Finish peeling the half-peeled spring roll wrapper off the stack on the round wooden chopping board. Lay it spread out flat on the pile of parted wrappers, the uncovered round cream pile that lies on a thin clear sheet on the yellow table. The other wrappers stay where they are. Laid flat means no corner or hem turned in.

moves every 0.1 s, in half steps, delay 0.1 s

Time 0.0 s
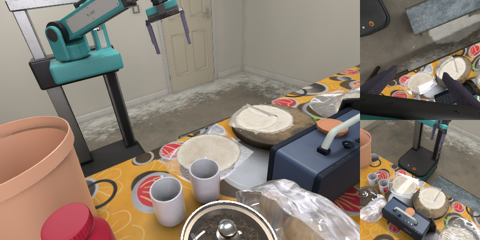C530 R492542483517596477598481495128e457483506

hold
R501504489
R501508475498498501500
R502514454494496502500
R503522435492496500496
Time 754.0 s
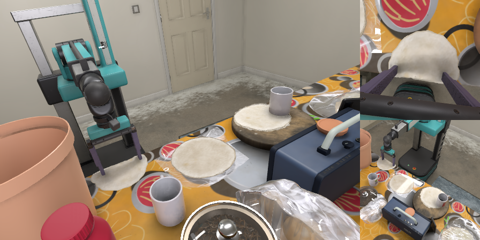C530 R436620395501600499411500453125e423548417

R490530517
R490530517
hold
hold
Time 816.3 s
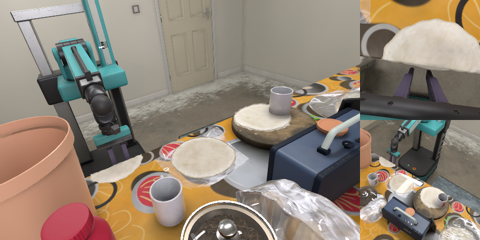C530 R432638406509598483411500453035e413564439

R515506517
R514506515
R514508515498502501500
R514508513496504501500
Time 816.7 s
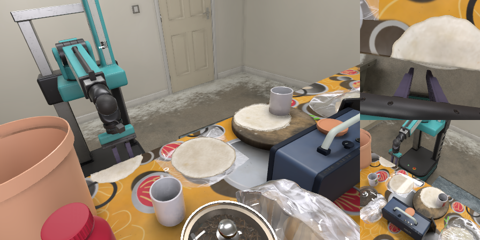C530 R435639410509598483411500453035e416565442

R515508510492506500500
R515508508488510501503
R515508508484514502500
R515508508480514503505
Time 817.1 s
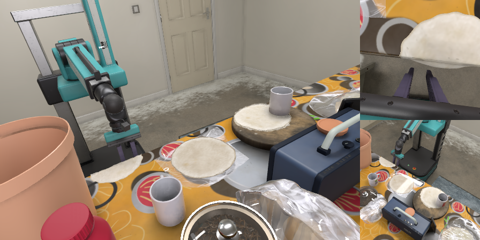C530 R438641412507597477409496458035e419567448

R512508507478516504500
R512508507478518504503
R514508504476518505500
R514508504476520505503
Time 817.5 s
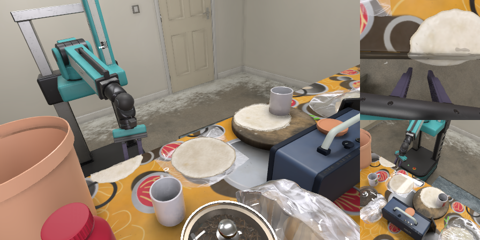C530 R440643413500593463405488470043e425570458

R512506505474520505500
R512506505472520506503
R512506505472522506500
R512506505472524506504
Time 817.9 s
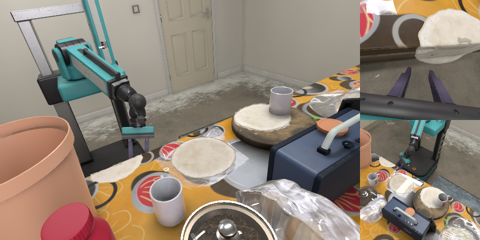C530 R443644414490584447403480487049e432577467

R512506505471524506500
R512506505470522504503
R512504505470522504500
R510504506471524506504
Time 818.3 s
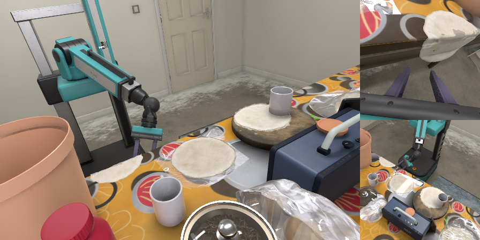C530 R445645415477571433403476508056e443586475

R512504507471524506500
R510506507471524506503
R510506506471524506500
R510506507471524506503
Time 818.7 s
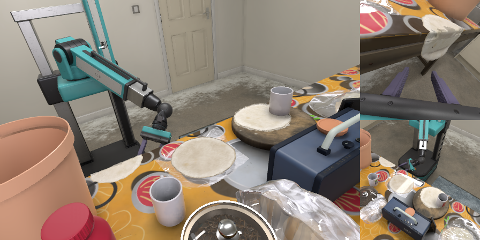C530 R448646417462554425407476529063e455597480

R512504507471524506500
R513504509472522506500
R513506509472522506500
R512506507472520506504
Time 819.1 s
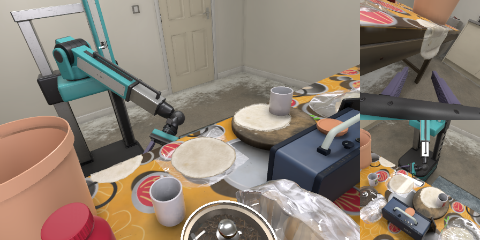C530 R450647418447536423415480549066e468610482

R512506507474520505500
R512506507476520505500
R512506507478518504500
R514508506478518504500
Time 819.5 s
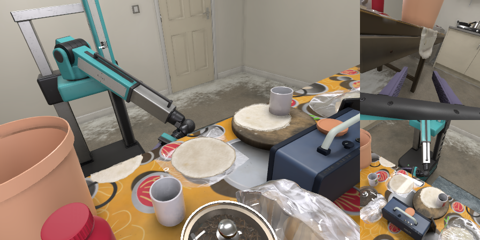C530 R453649420435519427424488564070e479622480

R514508506480516503500
R516508504482514503500
R515508500485512504500
R513508496487510504500
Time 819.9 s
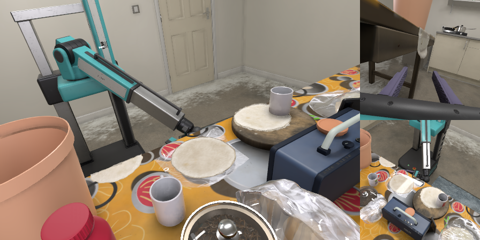C530 R456650421427507433432496573070e488631477

R512506492492506502500
R508502492496504501500
R505500495
hold
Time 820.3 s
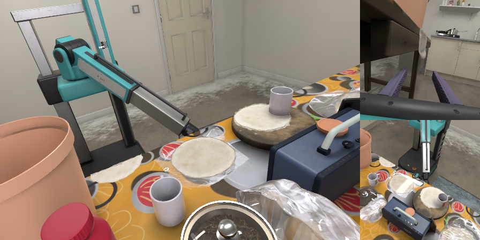C530 R458651420423501436436500577070e493637473

hold
hold
R494496493498500501500
R488490487497502503497
R485488483497502505500
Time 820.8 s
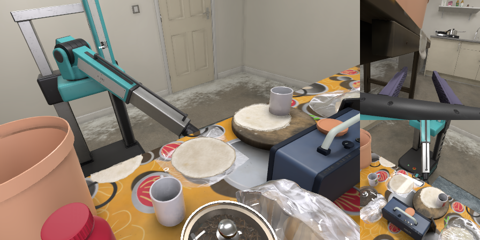C530 R458651419423500437437501577070e493637473

R485490483497502505500
R483490484497502505500
R483490482497502503496
R481490483497502503500
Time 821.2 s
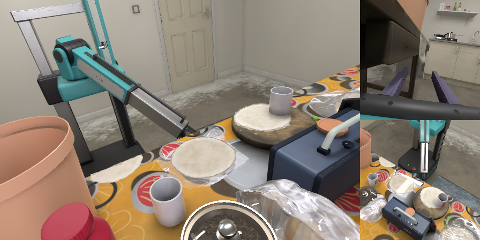C530 R454649416422496438438500579062e491637469

R479492483497502503500
R479492483497502505500
R479492483497502505497
R475492484
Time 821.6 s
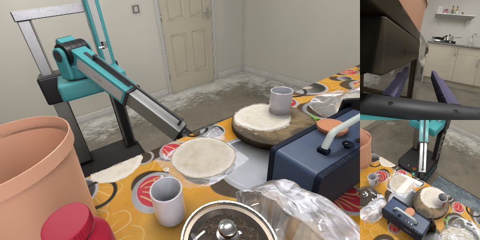C530 R450647412421493439439500579060e488638465

R472492483499500502500
R470492481499500502500
R470494481499502502500
R470494481499502502500
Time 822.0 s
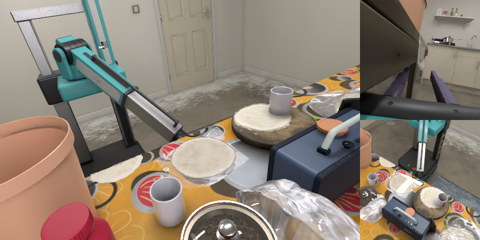C530 R444645408421491440440500580060e483637461

R468494482499500502497
R468494482498500501500
R465496481498500501496
R465496479
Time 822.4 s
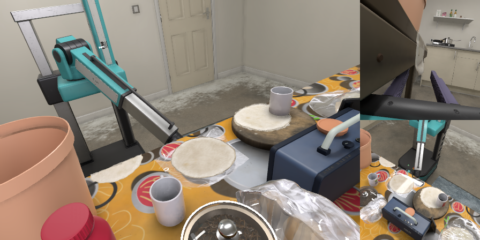C530 R437644405420489441440500580056e477637458

R465496481499500502500
R465494481
R465496481
R465496481
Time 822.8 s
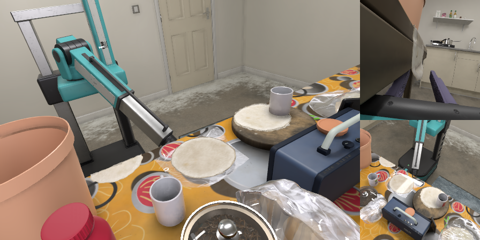C530 R431643401420488441441500580056e470637454

R463496479
R463496479
R463496479
R461496478
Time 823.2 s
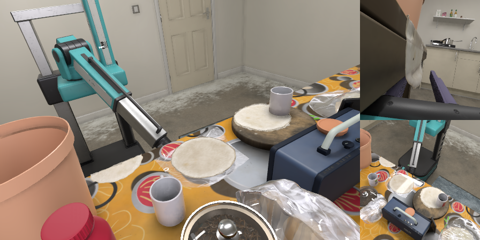C530 R422642396420488441440500580056e463636451

R463498479
R478500488
R493500496
hold
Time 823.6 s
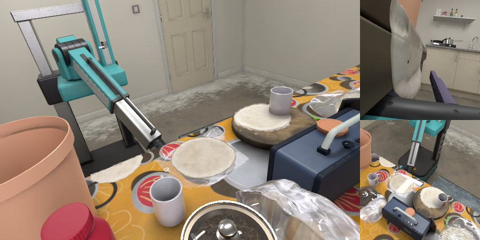C530 R416642393420488441440500580056e457636448

hold
hold
R500500500500500500488
hold
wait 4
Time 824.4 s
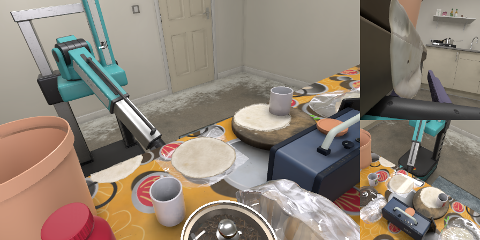C530 R416642393420488441440500580043e457636447

R500500500500500500490
hold
hold
hold
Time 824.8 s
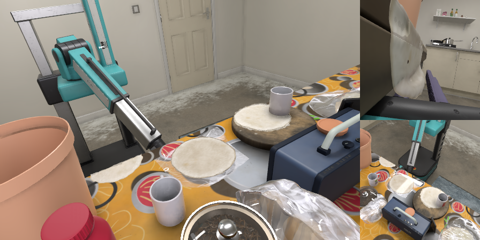C530 R416642393420488441440500580034e457636448

R500500500500500500491
hold
hold
hold
R500500500500500500493
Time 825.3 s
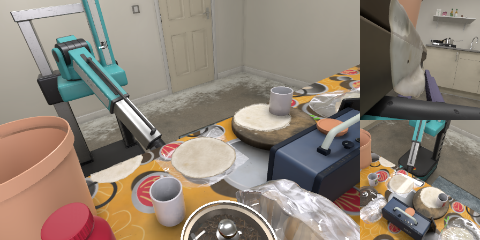C530 R416642393420488441440500580025e457636448

hold
R500500500500500500497
hold
R500498500500500500497
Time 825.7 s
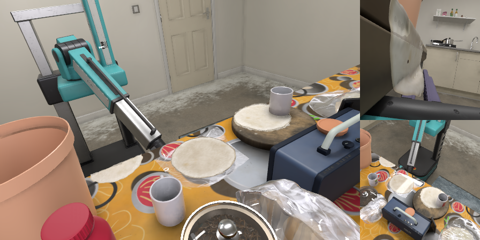C530 R416642393420488441440500580015e457636448

hold
R500500500
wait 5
R500500500500500500497
R500500500500500500497
R500500500500500500497
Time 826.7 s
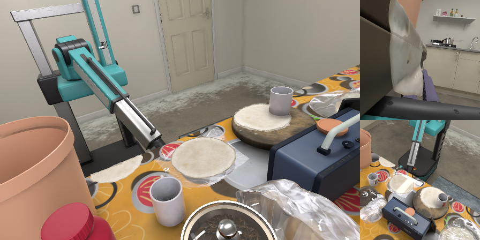C530 R416642393420488441440500580012e457636448

R500500500500500500497
hold
R500500500500500500506
hold
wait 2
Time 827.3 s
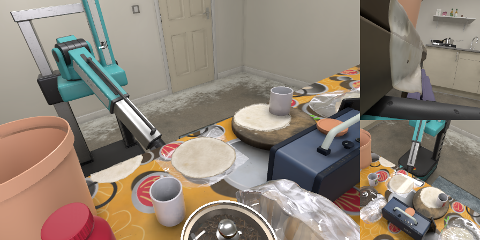C530 R416642393420488441440500580002e457636448

hold
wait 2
R500498500500500500495
hold
hold
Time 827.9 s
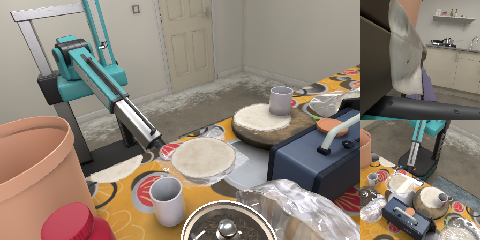C530 R416642393420488441440500580006e457636448

hold
hold
hold
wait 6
R501500502503500503500
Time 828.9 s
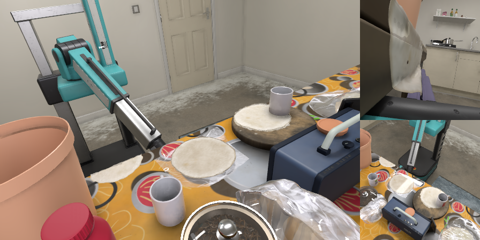C530 R416642393420488441440500580002e457635448

R499500502508502506500
R497498505510502507500
R495496505512502507500
R496496507512500507500
